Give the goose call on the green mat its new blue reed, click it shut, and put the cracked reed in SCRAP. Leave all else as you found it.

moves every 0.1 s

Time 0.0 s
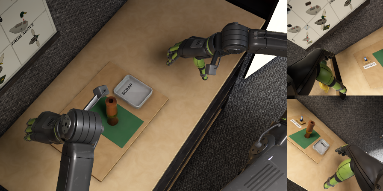C561 R539761419499600500412499548096t515488623i521606624m504606625r487607622l472604602e637724403 L454738351500600500588500452096t515512623i521394624m504394625r487393622l472396602e470721269

R500499499 L500499499
B498495499
B493484497
B486470494
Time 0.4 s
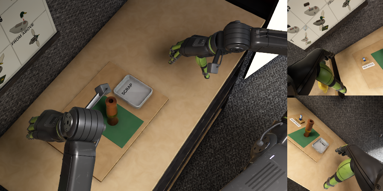C561 R541761420500600500412500548096t515488623i521606624m504606625r487607622l472604602e640724404 L455738352501600500587499451096t515512623i521394624m504394625r487393622l472396602e472721271

B481459492
B478455491
B480458492
B485467494
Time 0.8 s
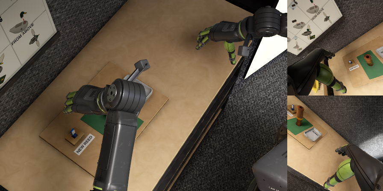C561 R563761434499600500413499550096t515488623i521606624m504606625r487607622l472604602e659724414 L476737369500600499586500449096t515512623i521394624m504394625r487393622l472396602e488721286

B492482497
hold
hold
hold
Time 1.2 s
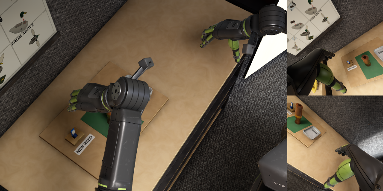C561 R566761436499600500414499550096t515488623i521606624m504606625r487607622l472604602e663723417 L478738370500600500586500449096t515512623i521394624m504394625r487393622l472396602e491722288

hold
hold
hold
hold
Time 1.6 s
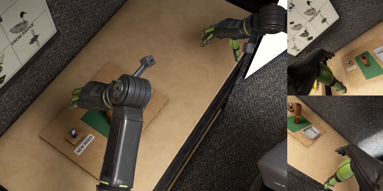C561 R567761437499600500414499551096t515488623i521606624m504606625r487607622l472604602e663724417 L479738372500600499586500449096t515512623i521394624m504394625r487393622l472396602e492721289

hold
hold
hold
hold
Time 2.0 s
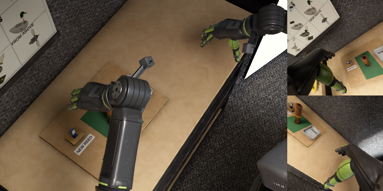C561 R566761436499600500414499550096t515488623i521606624m504606625r487607622l472604602e663724417 L479738371500600500586500449096t515512623i521394624m504394625r487393622l472396602e492721289

Li501500500r500508501l500501501
Li502500500m501500500r500538496l502520507
Lm502500500r502563471l505552499
Li502500500r502555450l507563472
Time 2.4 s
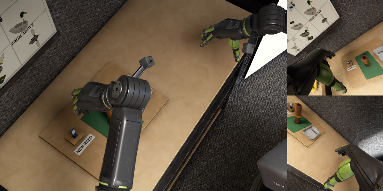C561 R566761436499600500414499551096t515488623i521606624m504606625r487607622l472604602e663724417 L479738371500600500586500449096t515512623i523395624m505394625r488445608l475432608e492721289

Lr502530454l505543453
Lr501507474l502516460
Lr501501493l500500480
Lr501500498l501500497
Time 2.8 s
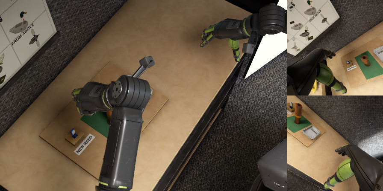C561 R566761437499600500414499550096t515488623i521606624m504606625r487607622l472604602e663724417 L479738371500600499586500449096t515512623i524395624m506394625r490461571l478461562e492721289

Lr500499495l501500497
Ri501500500r500492501l500499501
Ri502500500m501500500r500462496l502480507 Lr500500498l500500498
Rm502500500r502437471l505448499 Lr500500499
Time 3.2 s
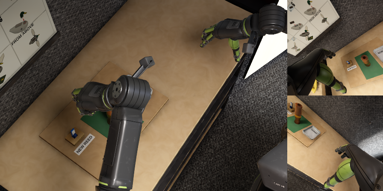C561 R566761436499600500414499550096t515488623i522605624m504606625r487583622l473594607e663724417 L479738371500600500586500449096t515512623i524395624m506394625r490460567l479461560e492721289

Ri502500500m502500500r502445450l507437472
Rr502471453l505456452
Rr501494474
Rl500500480
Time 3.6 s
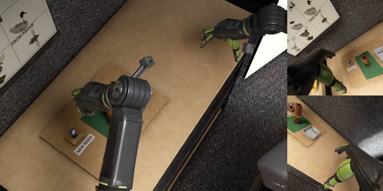C561 R566761436499600500414499551096t515488623i524605624m506606625r489540572l478538566e663724417 L479738371500600500586500449096t515512623i524395624m506394625r490460566l479461560e492721289

Rr501500498
R500497499r500500498l501500498 L500497499
R500491499r500500498e500492500 L500491499e500492501
R500482499r500501497e500483500 L500483499e500483500
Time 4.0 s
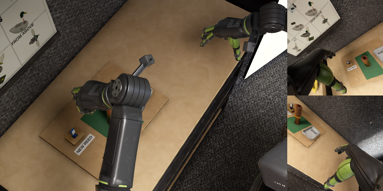C561 R566759437499600500414499551096t515488623i524605624m506606625r490540569l479539560e663723417 L479735371500600499586500449096t515512623i524395624m506394625r490460566l479461560e492720289

R500475499r500500498e500478500 L500476498e501477500
R500473498r500500498e499478500 L500473498e502476501
R500475498e500479500 L500474499e502477502
R500478499r500500499e500480500 L501478499e500479501
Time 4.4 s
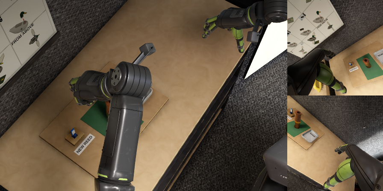C561 R566748436499600500414499551096t515488623i524605624m506606625r490540567l479539560e663713417 L479724371500600500586500449096t515512623i524395624m506394625r490460566l479461560e492710289

R500480499e500480500 L500481499e500480500
R500481499e500481500 L500482499e499481500
R500485498e501483501 L500485498e498484500
Re501491501 Le498492500
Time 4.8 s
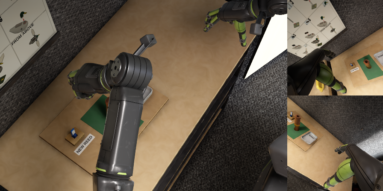C561 R566741436499600500414499550096t515488623i524605624m506606625r490540567l479539560e663705417 L479717371500600499586500449096t515512623i524395624m506394625r490460566l479461560e492702289

hold
R500499499
hold
hold
hold
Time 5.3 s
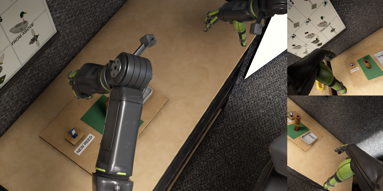C561 R566741436499600500414499550096t515488623i524605624m506606625r490540567l479539560e663704417 L479718371500600499586500449096t515512623i524395624m506394625r490460566l479461560e491702289

R498500500499500501500
R495503501497501504500
R490508503494503507500e499517509 L500499499
R484511504491504510500e497526514
